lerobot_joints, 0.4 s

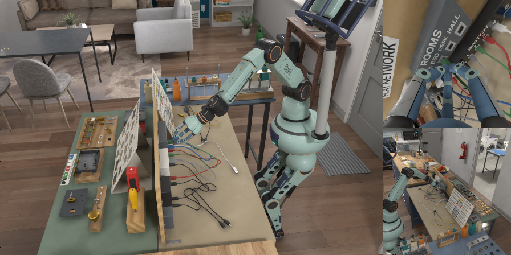R joints -30 32 89 -79 25 -84, 660 277 1076, 78 1 -63, -63 1 -78, 0, tips 0 -4 146, 7 6 148, -8 6 148. Torso joints 293. Base. Camera 708 1478 1965, -8 -82 -57, -99 11 -2
{"j1.pos": -30.1, "j2.pos": 32.2, "j3.pos": 89.0, "j4.pos": -79.3, "j5.pos": 24.8, "j6.pos": -84.0, "grip.pos": 0, "thumb_x.pos": 0.0, "thumb_y.pos": -4.1, "thumb_z.pos": 146.1, "index_x.pos": 7.3, "index_y.pos": 6.4, "index_z.pos": 147.8, "middle_x.pos": -7.6, "middle_y.pos": 6.5, "middle_z.pos": 148.1, "t1.pos": 293.2, "forward.pos": 0.0, "left.pos": 0.0, "turn_left.pos": 0.0}

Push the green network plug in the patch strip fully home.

{"j1.pos": -29.5, "j2.pos": 33.5, "j3.pos": 86.5, "j4.pos": -77.3, "j5.pos": 24.5, "j6.pos": -86.5, "grip.pos": 0, "thumb_x.pos": 0.0, "thumb_y.pos": 1.0, "thumb_z.pos": 143.6, "index_x.pos": -1.7, "index_y.pos": -1.2, "index_z.pos": 142.6, "middle_x.pos": 1.5, "middle_y.pos": -0.8, "middle_z.pos": 142.8, "t1.pos": 293.3, "forward.pos": 0.0, "left.pos": 0.0, "turn_left.pos": 0.0}
